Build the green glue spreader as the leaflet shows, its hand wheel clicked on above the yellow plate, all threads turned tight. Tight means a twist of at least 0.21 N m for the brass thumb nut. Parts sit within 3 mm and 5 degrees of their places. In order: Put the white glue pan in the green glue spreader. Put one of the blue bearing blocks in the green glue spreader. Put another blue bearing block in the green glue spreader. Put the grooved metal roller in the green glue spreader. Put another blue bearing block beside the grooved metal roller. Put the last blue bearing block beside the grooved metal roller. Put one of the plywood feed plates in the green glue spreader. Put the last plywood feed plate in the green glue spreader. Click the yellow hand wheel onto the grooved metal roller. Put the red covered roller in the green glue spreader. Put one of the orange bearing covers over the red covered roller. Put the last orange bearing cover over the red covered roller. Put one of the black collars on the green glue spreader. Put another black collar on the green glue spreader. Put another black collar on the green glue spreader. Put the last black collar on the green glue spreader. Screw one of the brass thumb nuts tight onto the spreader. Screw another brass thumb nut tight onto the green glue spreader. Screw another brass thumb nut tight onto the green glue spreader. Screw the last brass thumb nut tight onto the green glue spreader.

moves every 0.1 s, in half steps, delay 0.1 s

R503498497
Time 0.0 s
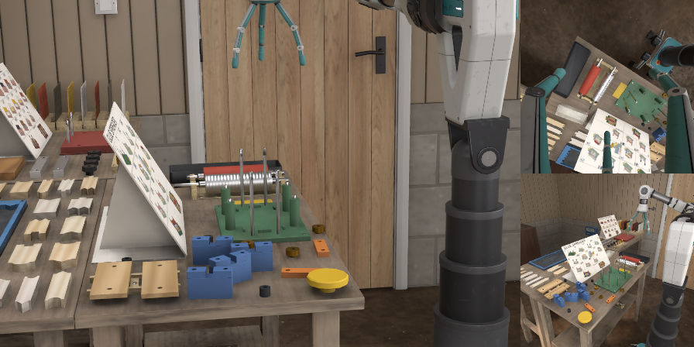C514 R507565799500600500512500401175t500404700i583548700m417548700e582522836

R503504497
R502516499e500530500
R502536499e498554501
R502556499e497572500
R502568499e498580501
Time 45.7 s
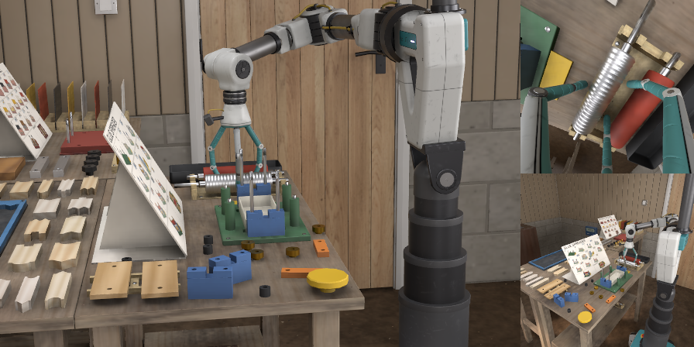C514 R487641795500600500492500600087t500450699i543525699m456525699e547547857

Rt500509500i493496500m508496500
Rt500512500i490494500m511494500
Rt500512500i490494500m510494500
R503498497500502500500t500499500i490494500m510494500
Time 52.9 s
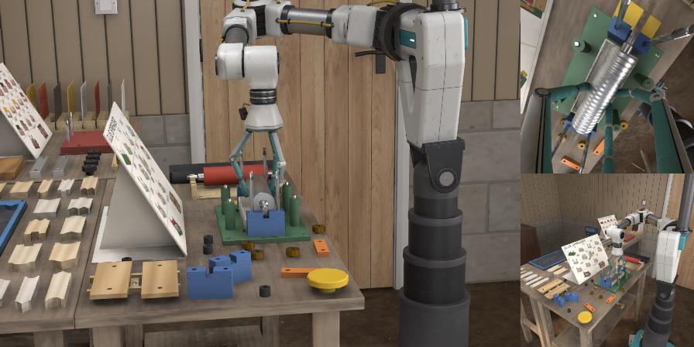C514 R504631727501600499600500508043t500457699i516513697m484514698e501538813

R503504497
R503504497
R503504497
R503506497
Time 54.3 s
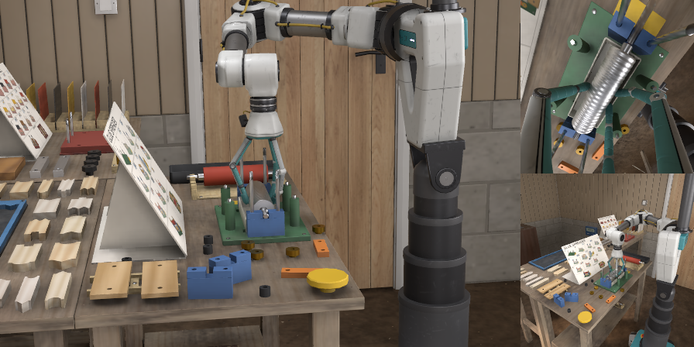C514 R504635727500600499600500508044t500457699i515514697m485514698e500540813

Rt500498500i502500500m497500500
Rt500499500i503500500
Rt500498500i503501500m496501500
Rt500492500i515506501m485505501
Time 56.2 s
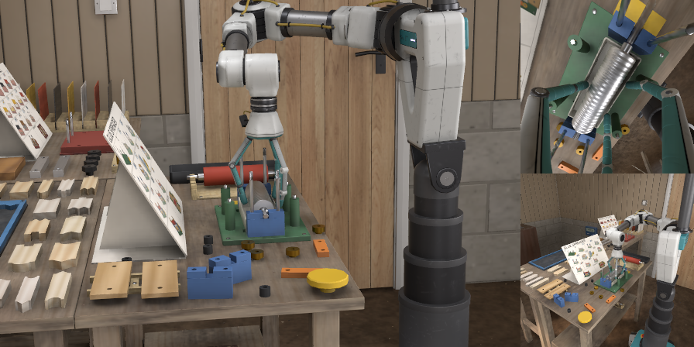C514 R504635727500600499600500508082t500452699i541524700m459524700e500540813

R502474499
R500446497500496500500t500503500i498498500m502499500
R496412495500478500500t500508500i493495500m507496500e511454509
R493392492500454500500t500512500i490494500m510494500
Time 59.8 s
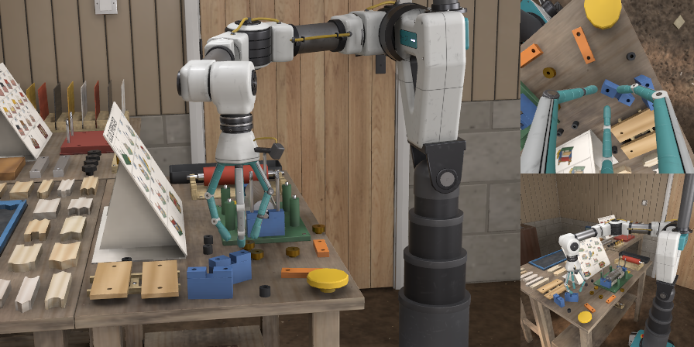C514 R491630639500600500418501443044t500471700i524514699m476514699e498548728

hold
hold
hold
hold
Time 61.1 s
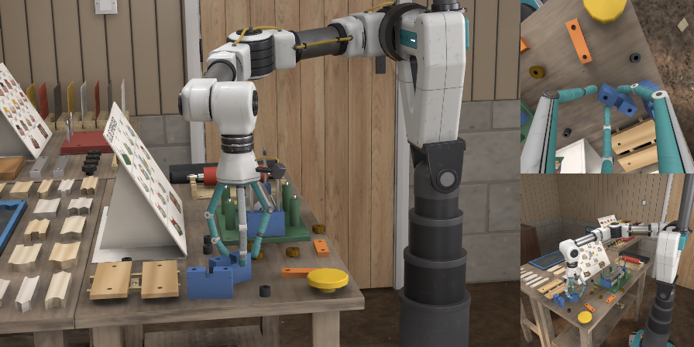C514 R491638639500600500419500441043t500472700i524514699m476514699e498553727

Rt500512500i490494500m510494500
Rt500511500i491494500m509495500
Rt500503499i497498499m504498499
Rt500505497i492496496m509495496
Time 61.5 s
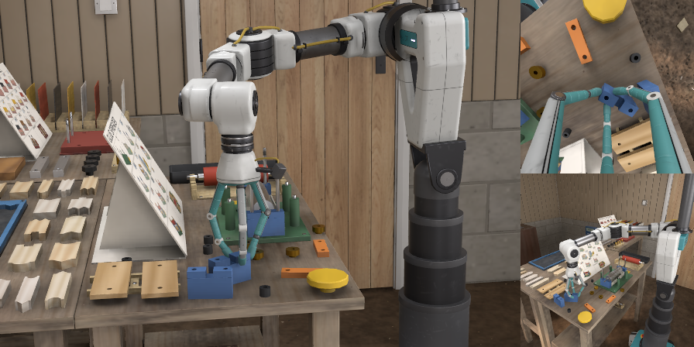C514 R491638639500600500419500441025t500482700i517509700m483510700e498553727

Rt500506497i491495496m511494495
Rt500509497i488494496m513493495
R503498500
Ri487495496
Rm513493496
Rt500509498
Rm514493496
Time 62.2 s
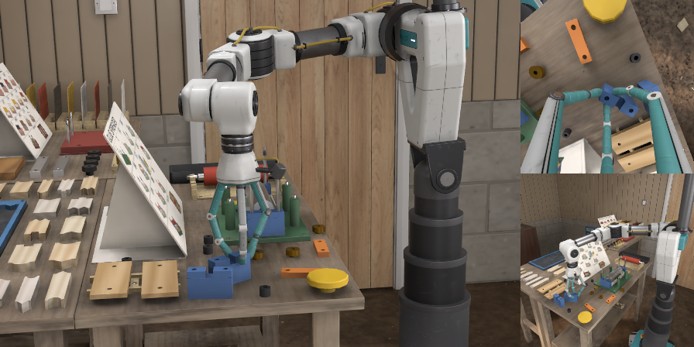C514 R491638639500600500419500441023t500483698i516509699m484509699e498553727

R501494502
R502474506498502501500
R508450515498506501500
R517428544498514501500
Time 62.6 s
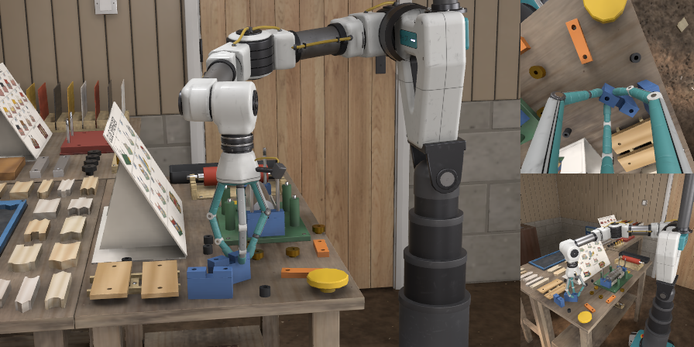C514 R491637639500600500419500442023t500484699i516510699m484509699e498551729

R528418577500520503500
R535414603500526503500i486493496m516492495
R539412617500528503500t500509498i484492495m517491494
R542412620498528501500t500509497i483492494m518491493
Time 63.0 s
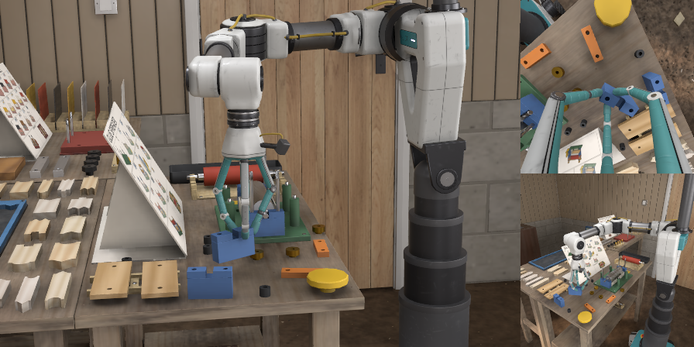C514 R494625650498600499413498450023t500484699i516510699m484509700e492543742

R542414623501528502500
R543414622501530502500i483493494
R543414622501530502500e494444612
R543412622500530503500e501442611
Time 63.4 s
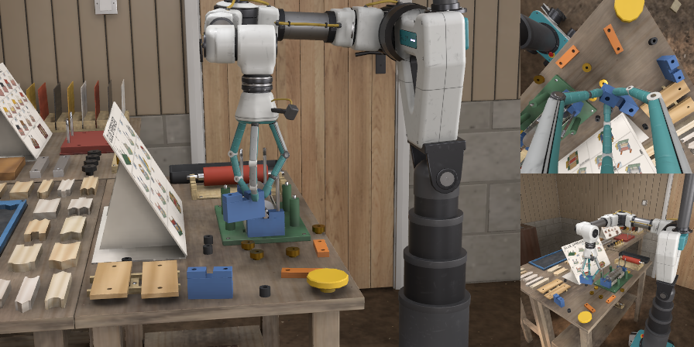C514 R500612669496600499407496464022t500484698i516510699m484509699e490534761

R542412620498528501500e507442614
R541414619498528501500
R540422612500528500500
R533450589501524502500
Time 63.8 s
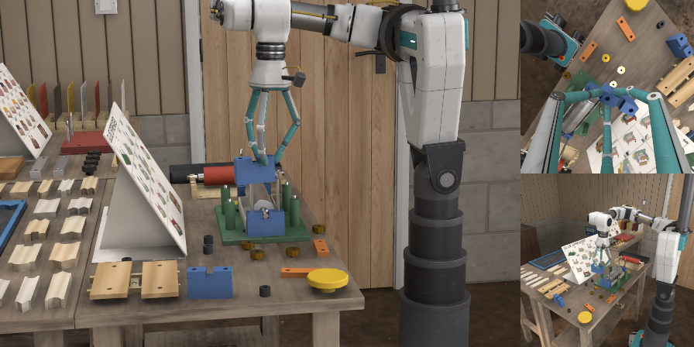C514 R507599688495600498402494479022t500484698i516510699m484509699e492525779

R526480563501520502500
R515508535501514502500
R508520515t500508498m519492493
R503518503502504499500
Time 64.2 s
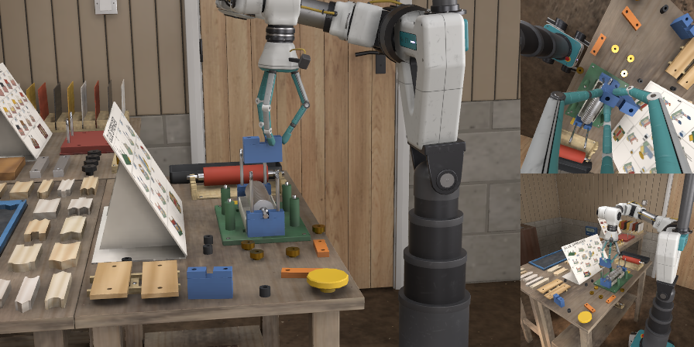C514 R510595699494600498401493490022t500484698i516510699m484509699e493524786

hold
R503502497
hold
hold
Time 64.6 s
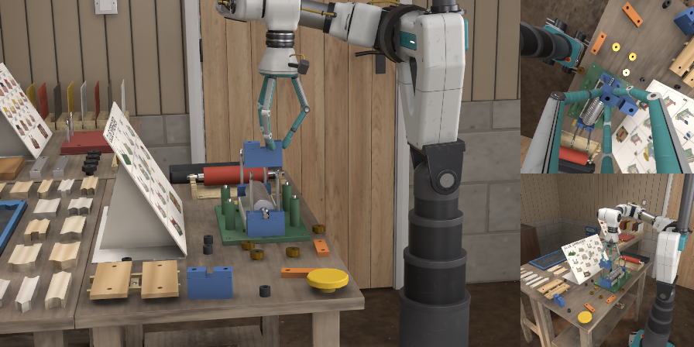C514 R510597699494600499401494491022t500484699i516510699m484509699e493525785

Ri482494494m519493493
hold
R503500497501498502500
R504502499
R504506499501498504500
R504510499
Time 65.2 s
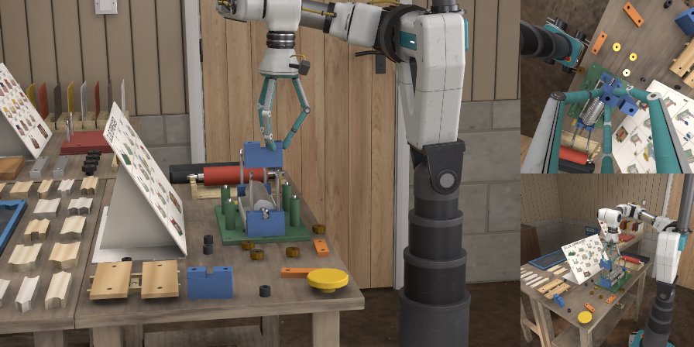C514 R510598699494600499401494490022t500484699i516510699m484510699e493525785

R503512497
R503512497500500500500
R503512497
R502512499
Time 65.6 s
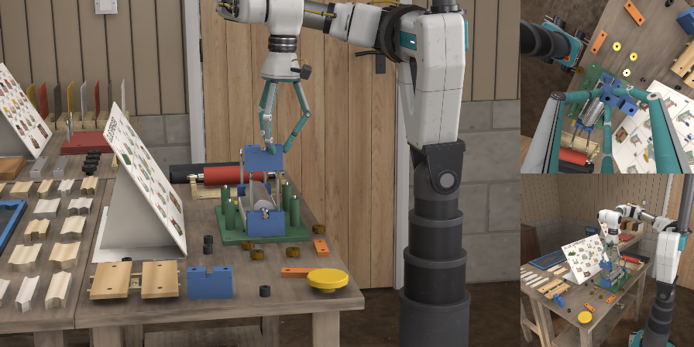C514 R510600699493600499401493490022t500484699i516510699m484510699e492526785

R502512499
R502512499
R503512497
R503512497
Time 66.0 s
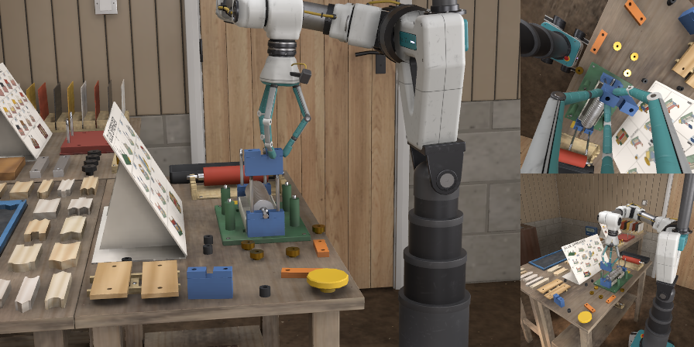C514 R510602699493600499401493490022t500484699i516510699m484510699e492527785

R503512497t500507499i482494494
R503512497
R503512497
R502510499
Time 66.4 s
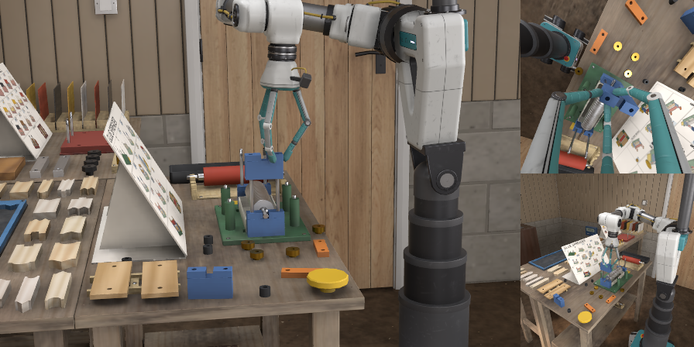C514 R510604699493600499401493490022t500484699i516510699m484510699e492529785

R503508500
R502498499
hold
hold
hold
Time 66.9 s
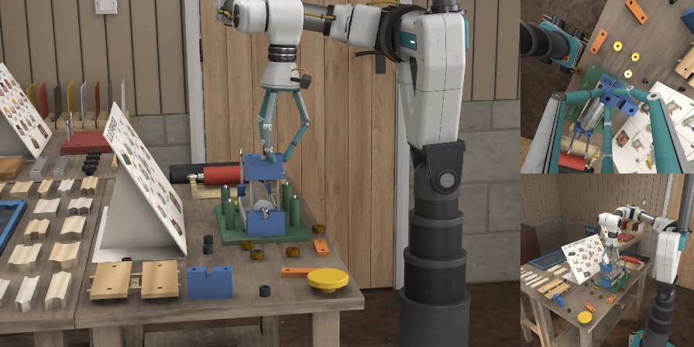C514 R510604699493600499401493490022t500484699i516510699m484510699e492529785

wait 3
R503498500
R504500499
R506500500
R504500502
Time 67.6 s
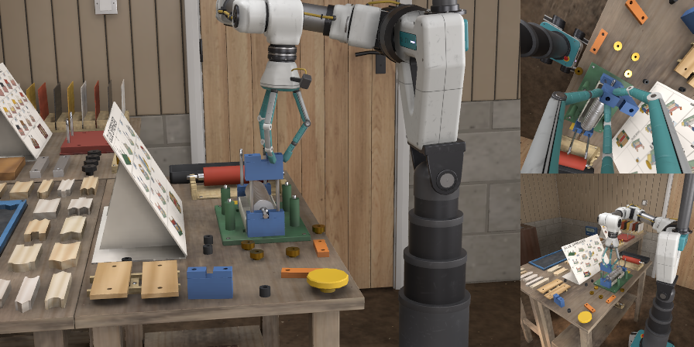C514 R510604699493600499401493490022t500484699i516510699m484510699e492529785

hold
R500498500
R499498498t500506498i482495494
R499498496
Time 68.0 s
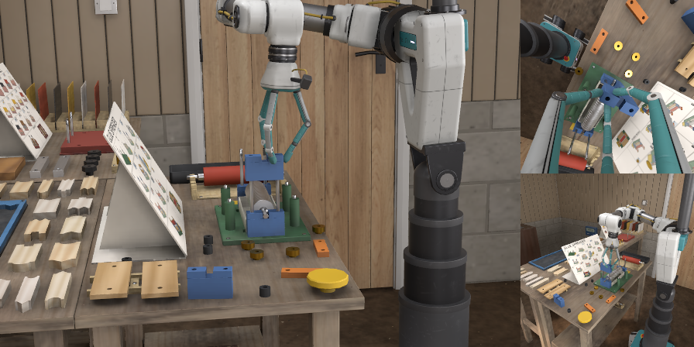C514 R510605699493600499401493490023t500484699i516510699m484510699e492529785

R502500496
R503502497
R504504499
R503506500
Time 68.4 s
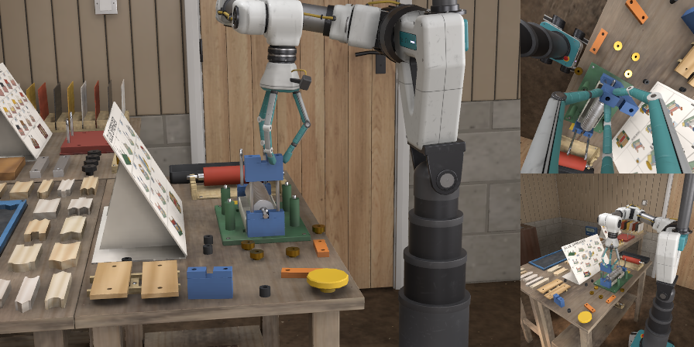C514 R510605699493600499401493490023t500484699i516510699m484510699e492529785

hold
hold
hold
R503502497
R503520497
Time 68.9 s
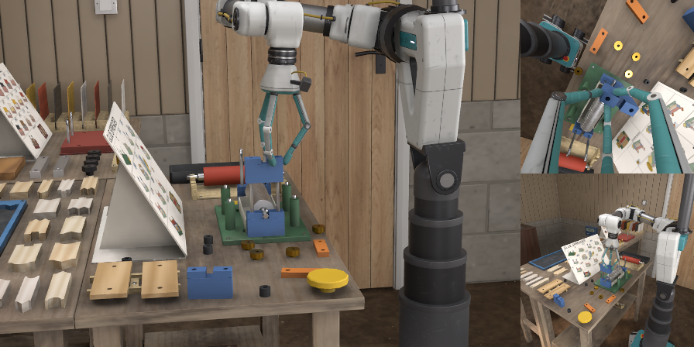C514 R510606699493600499401493490023t500484699i516510699m484510699e492530785

R503542497
R502562499t500505498m520494493
R502572499
R503570500
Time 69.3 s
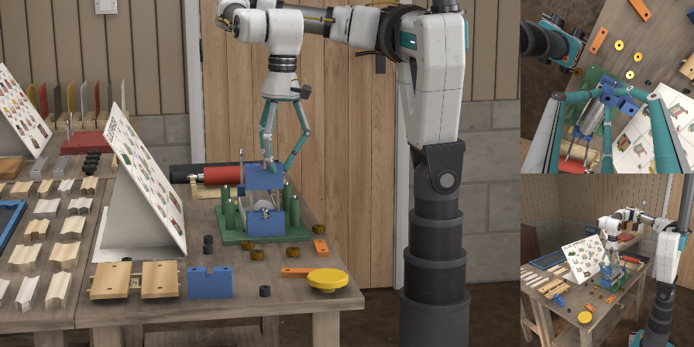C514 R510612699493600499401493490023t500484699i516510699m484510699e491534784

R503562500
R503542500
hold
R502508499
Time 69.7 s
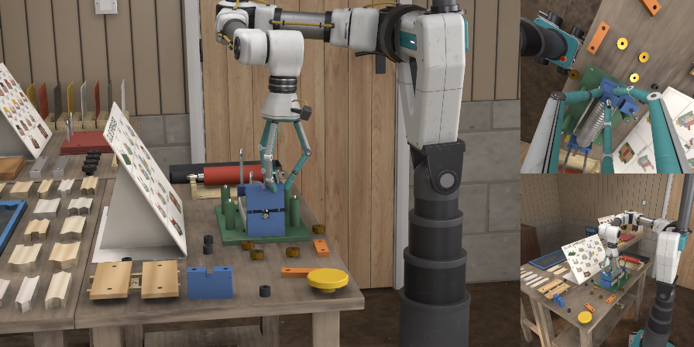C514 R510622699493600499401493490023t500484699i516510699m485510699e490539784

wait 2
R502500499t500504499i485497496m515495495
Rt500501500i495499499m505498499
Rt500499500i501500500m499500500
Rt500499500i501501500m499501500
Rt500498500i501501500m499501500
Rt500498500i501502500m498502500
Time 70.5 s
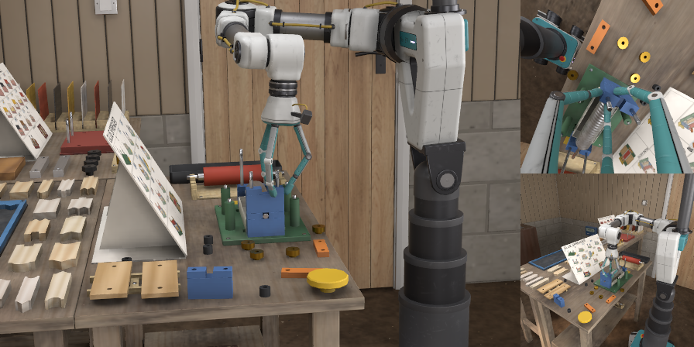C514 R510622699493600499401493490027t500482699i518511699m483511699e490539784

Rt500494500i504503500m495503500
Rt500494500i505503500m496502500
Rt500495500i503501500m497501500
hold
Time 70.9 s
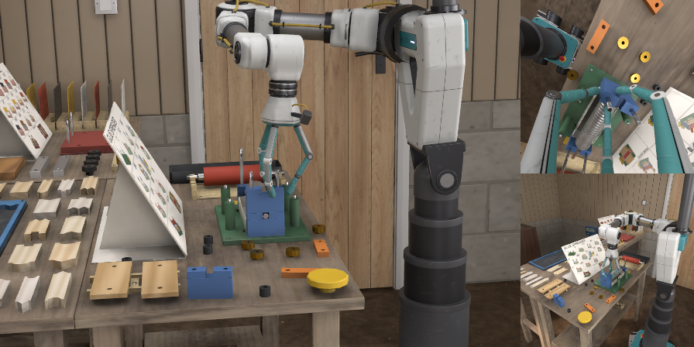C514 R510623699493600499401493490039t500475699i523514700m478513699e490539784

R503494497t500496500i502500500m497501500
R503474497
R502446499
R496410498502504499500
R483392502500506497500e511440522
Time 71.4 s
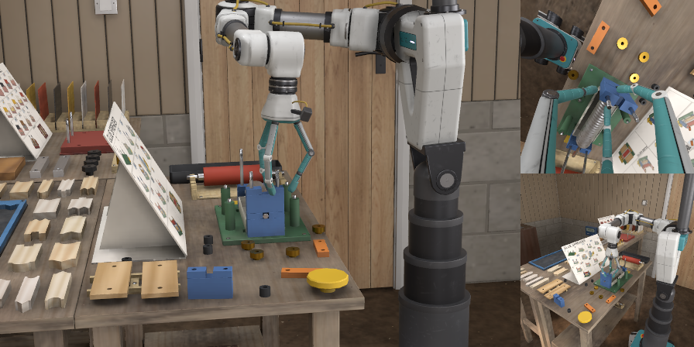C514 R510616699493600499401493490044t500472699i525514700m475514700e491536784

R447412507500510494500e512456532
R411448514500510494500e511482543
R378490519502510493500
R364514521500510494500
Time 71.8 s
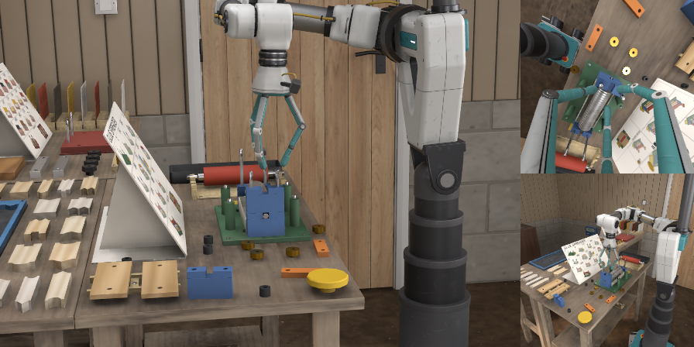C514 R502606700496600499400496494044t500472699i525514700m475514700e492531789

R363530522502510496500
R368534520500510497500
R397540516500508497500
R430542511502506499500
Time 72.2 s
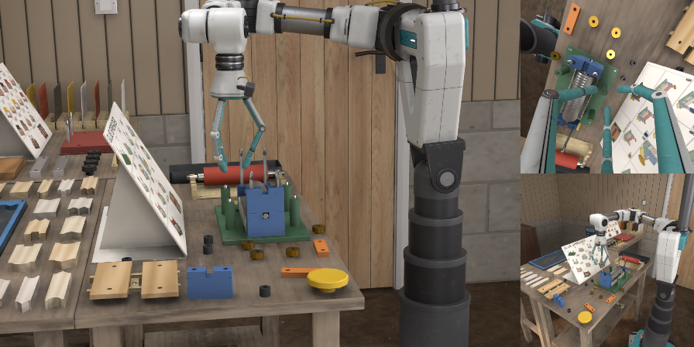C514 R481610704499600500400499500044t500472699i525514700m475514700e492536792

R466532506
R486518502501502502500
hold
hold
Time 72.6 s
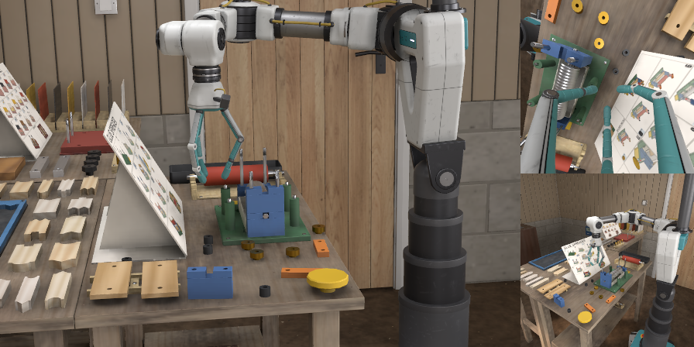C514 R474615705500600500400500502044t500472699i525514700m475514700e492539792

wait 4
R505498496
hold
hold
hold
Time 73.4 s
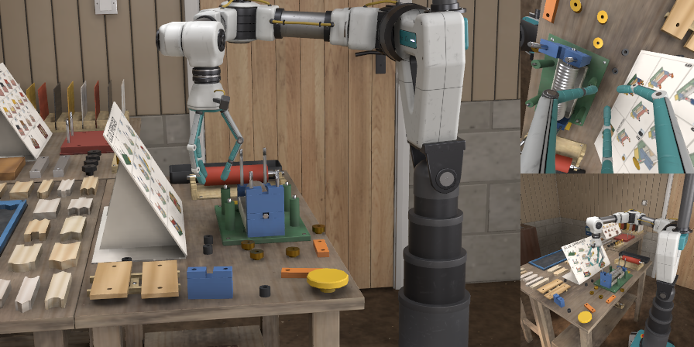C514 R474615705500600500400500502044t500472699i525514700m475514700e492539792

hold
B500502500
B500510500
B500521500
B501533500
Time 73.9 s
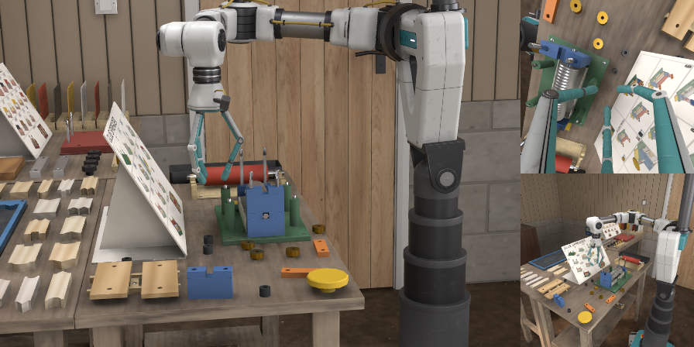C514 R475615704500600500400500502044t500472699i525514700m475514700e492539788

B501544500
B501553500
B501560501
B501565501
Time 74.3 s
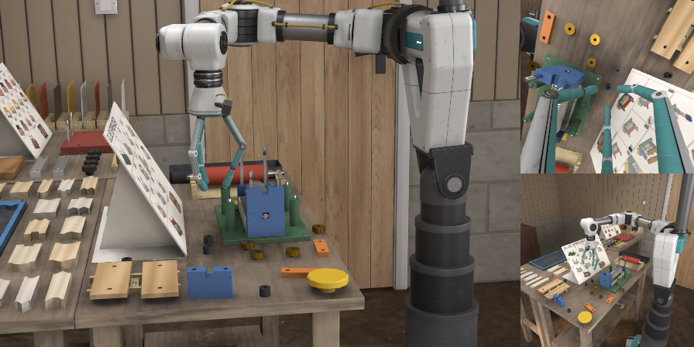C514 R477615684500600500400500502044t500472699i525514700m475514700e494538765

B501568500
B501570500
B501570501
R501498502 B501569501
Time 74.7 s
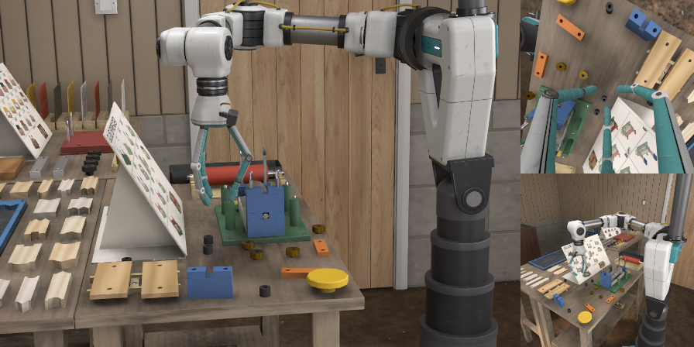C514 R480615655500600500400500502044t500472699i525514700m475514700e497539738

B501565500
B501560500
B501552500
B501543501
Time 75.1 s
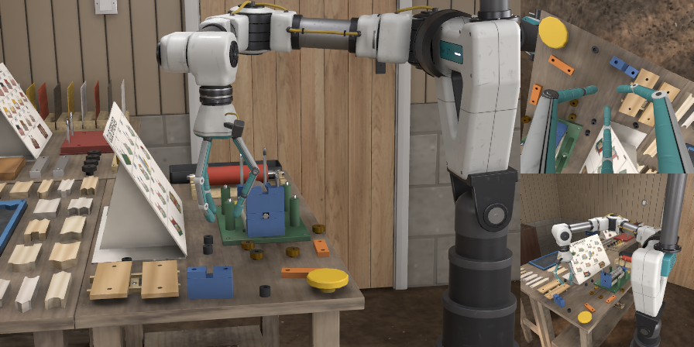C514 R483615629500600501400500502044t500472699i525514700m475514700e500539714

B500533501
B500522500
B500511500
hold
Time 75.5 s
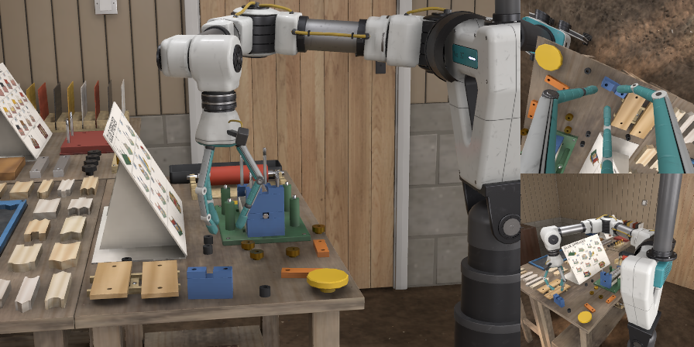C514 R484615616500600501400500502044t500472699i525514700m475514700e501539705

hold
hold
hold
hold
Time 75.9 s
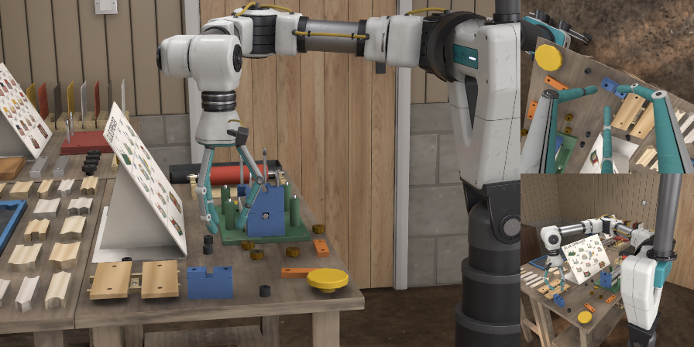C514 R484615618500600500400500502044t500472699i525514700m475514700e501539705

R502516496 B500500500
R502534496
R502556499
R501568502
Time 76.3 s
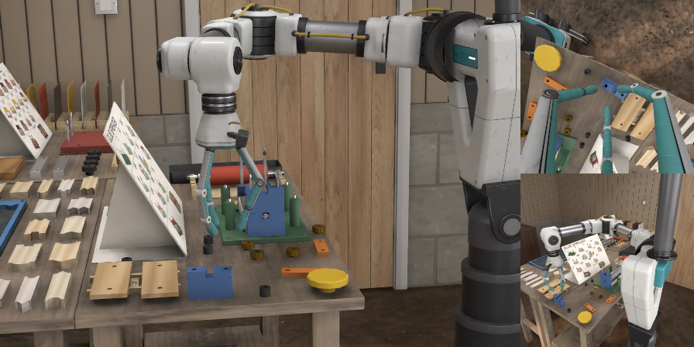C514 R484618617500600500400500501044t500472699i525514700m475514700e501541704

R501564502500502500500
R501556502
R500540500
R503530500
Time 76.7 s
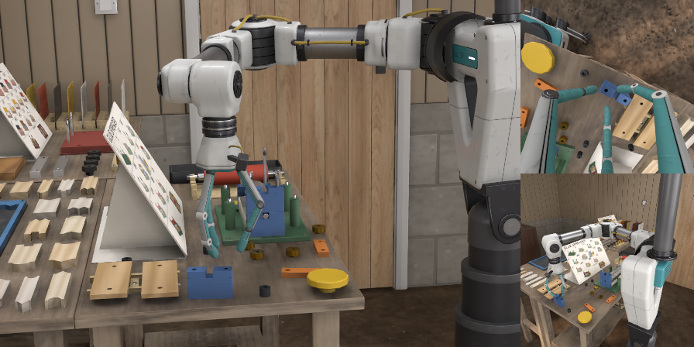C514 R483628618500600500400500502044t500472699i525514700m475514700e501546704

hold
hold
R502502499
hold
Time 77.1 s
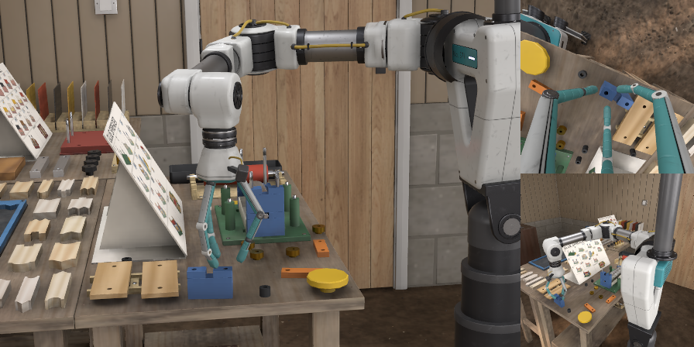C514 R484631618500600500400500502044t500472699i525514700m475514700e501547704

hold
hold
R502512499
R500526500
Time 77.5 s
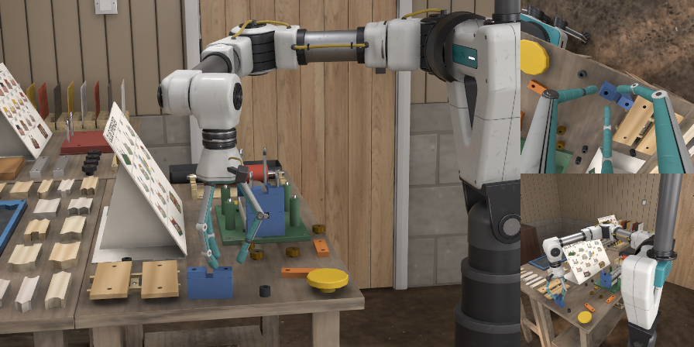C514 R483632618500600500400500502044t500472699i525514700m475514700e501547704

R500540500
R500540500
R502530499
hold
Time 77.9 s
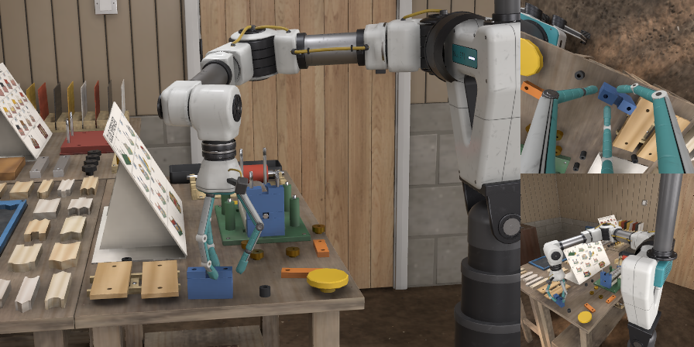C514 R483638618500600500400500502044t500472699i525514700m475514700e501550704

hold
Rt500502501i497499500m502498500
Rt500507501i493496500m507496500
Rt500511500i489494500m511494500
